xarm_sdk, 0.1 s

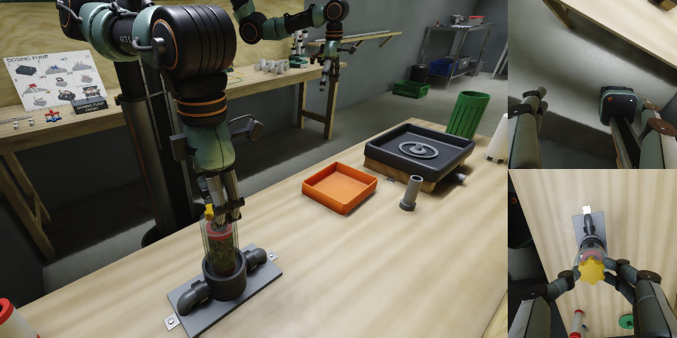R 578 -456 191, 0 0 -100, 88 -47 0, 27, tips 0 -23 145, 12 22 146, -12 22 146. L 517 333 205, 0 0 -100, 0 -100 0, 126, tips 0 75 145, 12 -74 147, -12 -74 147. Base. Camera 794 -697 455, -44 73 -52, 86 50 -3
right.set_servo_cartesian([578.5, -455.8, 191.1, 179.9, 0.1, 62.1])
right.set_gripper_position(184)
right.move_thumb(0.0, -22.6, 144.7)
right.move_index(11.5, 22.0, 146.1)
right.move_middle(-11.5, 21.6, 146.1)
left.set_servo_cartesian([516.9, 333.0, 204.6, -180.0, 0.1, 0.0])
left.set_gripper_position(850)
left.move_thumb(0.0, 75.1, 145.4)
left.move_index(11.5, -74.1, 146.5)
left.move_middle(-11.5, -74.1, 146.5)
base.move(0.0, 0.0, 0.0)

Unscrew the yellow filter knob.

right.set_servo_cartesian([578.0, -455.1, 191.6, 180.0, 0.1, 90.1])
right.set_gripper_position(83)
right.move_thumb(0.0, -3.3, 137.1)
right.move_index(11.5, 6.3, 140.5)
right.move_middle(-11.5, 6.2, 140.4)
left.set_servo_cartesian([516.7, 333.5, 204.5, -180.0, 0.1, 0.0])
base.move(0.1, -0.2, 0.0)
